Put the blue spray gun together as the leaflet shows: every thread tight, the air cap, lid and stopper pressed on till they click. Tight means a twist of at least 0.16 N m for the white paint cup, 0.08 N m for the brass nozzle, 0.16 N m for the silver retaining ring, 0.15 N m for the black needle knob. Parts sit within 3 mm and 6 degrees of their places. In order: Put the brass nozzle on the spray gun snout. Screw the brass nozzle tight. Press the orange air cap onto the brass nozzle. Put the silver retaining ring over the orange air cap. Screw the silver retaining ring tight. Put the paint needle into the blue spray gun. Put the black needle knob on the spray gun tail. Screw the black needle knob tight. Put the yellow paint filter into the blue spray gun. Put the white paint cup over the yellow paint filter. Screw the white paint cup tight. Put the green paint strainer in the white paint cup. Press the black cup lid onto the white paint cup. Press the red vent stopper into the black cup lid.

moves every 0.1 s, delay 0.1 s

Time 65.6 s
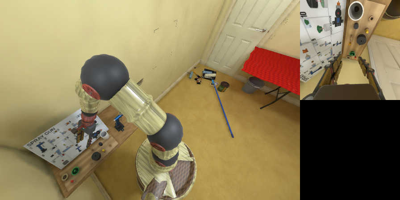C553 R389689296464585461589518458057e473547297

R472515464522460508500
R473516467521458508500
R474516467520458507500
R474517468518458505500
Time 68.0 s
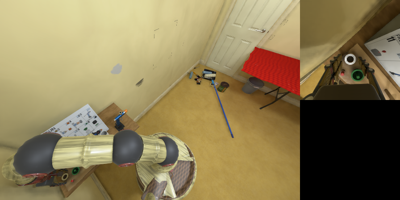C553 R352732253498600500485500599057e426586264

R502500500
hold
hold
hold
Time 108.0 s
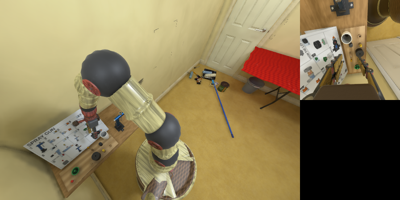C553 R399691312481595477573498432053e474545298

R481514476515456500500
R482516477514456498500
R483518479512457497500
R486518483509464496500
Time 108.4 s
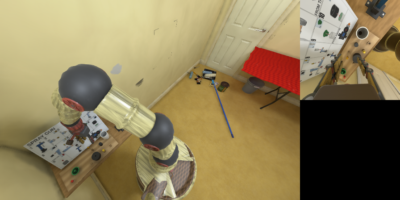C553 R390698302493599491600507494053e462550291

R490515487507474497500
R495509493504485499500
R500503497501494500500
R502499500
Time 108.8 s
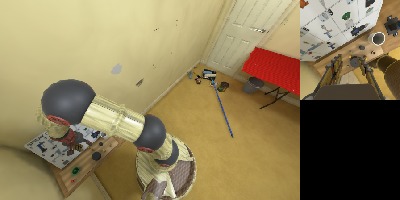C553 R386705297500600500593500536053e454555286

hold
hold
hold
hold
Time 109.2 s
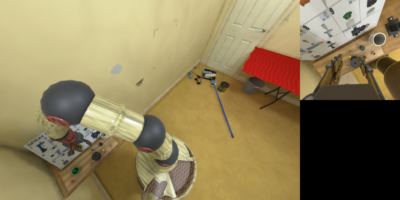C553 R385706296500600500593500537053e453556286

hold
R502498502
hold
R502498501
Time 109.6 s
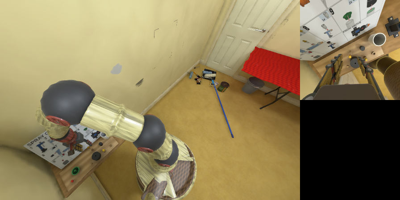C553 R385706297500600500593500537053e453555286

hold
hold
R501504500500500500474
R501510500
R501516500
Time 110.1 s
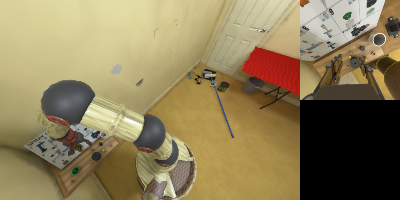C553 R385706297500600500593500536053e452556286

R501517501
R502512501
R502505500
hold
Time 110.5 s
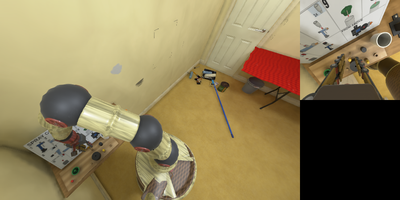C553 R386714297501600500593500536031e449560287

R502499500
hold
hold
R501498500500500500480
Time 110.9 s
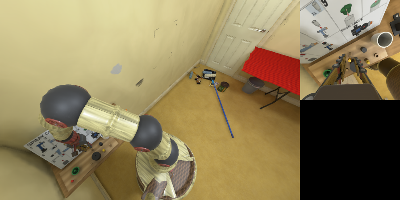C553 R386714297500600500593500536027e448560287

hold
hold
hold
hold
hold
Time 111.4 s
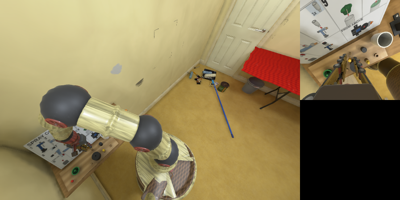C553 R386714297500600500593500536019e448560287

hold
hold
R501497500500500500496
R501493500
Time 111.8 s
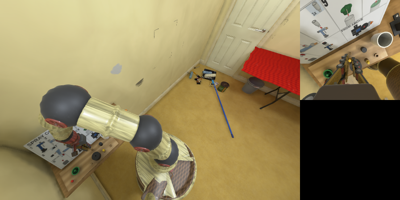C553 R386714297500600500593500536010e448560287

R501487500
R501481500
R502477500
R502476500500500500504
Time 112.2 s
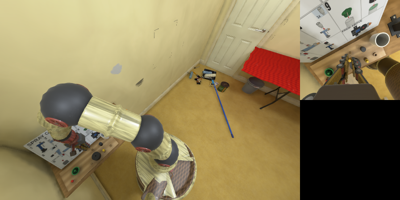C553 R385710297500600500593500536009e451558287

R502476500500500500500
R501480500
R500485501
R501492501
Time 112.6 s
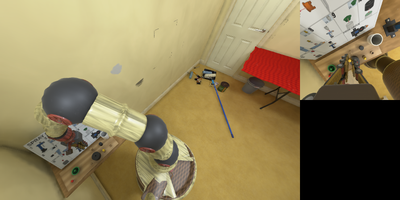C553 R385700297500600500593500537009e456553286

hold
hold
hold
hold
R502495501503494498500
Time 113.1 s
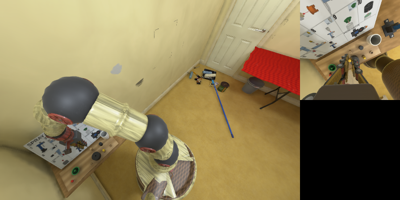C553 R385699297500600500593500537009e457552286

R503491502506487494500
R506488504510479487500
R510486508514473480500
R513488514516471475500
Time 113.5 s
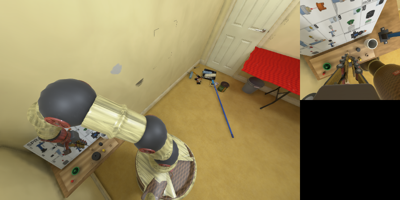C553 R386696298509599509584487553009e454553283

R516492519517473471500
R518498522517476468500
R520503523517479466500
R521508523517482464500
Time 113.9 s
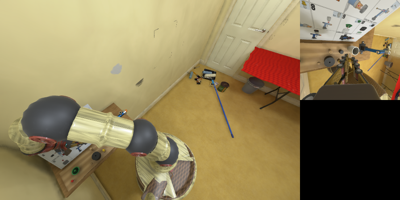C553 R392693306538583540543446572009e443562277

R520510521517485463500
R519514520516488461500
R518516519515491460500
R517517517514494464500
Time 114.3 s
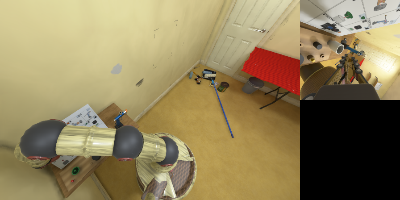C553 R400697315562542566489421560009e425586272

R516514515512496471500
R514508512508498482500
R511503509503499492500
R508500506501499497500
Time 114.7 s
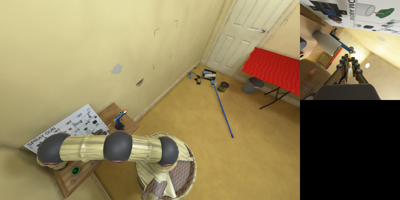C553 R407703321568502574452425546009e415611272

R506499504
R504499503500500500500
R503499503
hold
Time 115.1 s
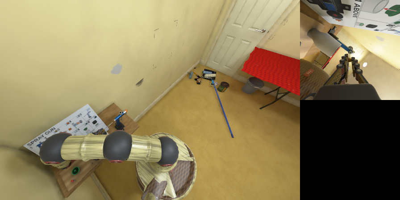C553 R408704323567500574450426545009e414612273

R502498501
hold
hold
hold
R503498501
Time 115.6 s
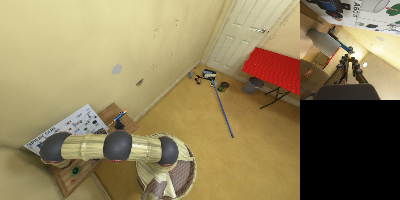C553 R409704324567500574450426545009e414612274

R504498503
R505497506
R506497507
R507498507
